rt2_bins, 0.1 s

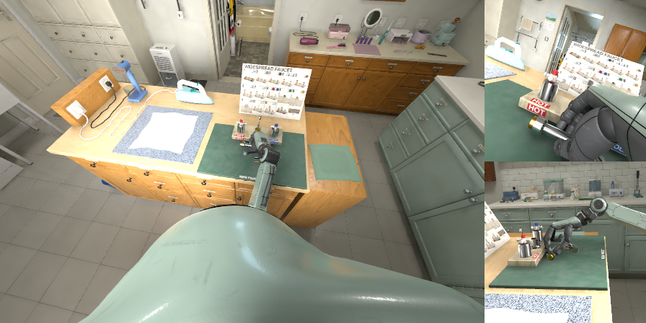R 678 -178 36, 40 20 -90, 89 -32 32, 13, tips 20 41 148, 31 73 150, 8 73 149, -13 48 76. Camera 99 -13 762, 55 -10 -83, -18 -98 0

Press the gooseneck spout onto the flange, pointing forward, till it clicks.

0 129 128 133 124 130 129 255 128 128 128 128 128 128 128 128 128 128 128 127
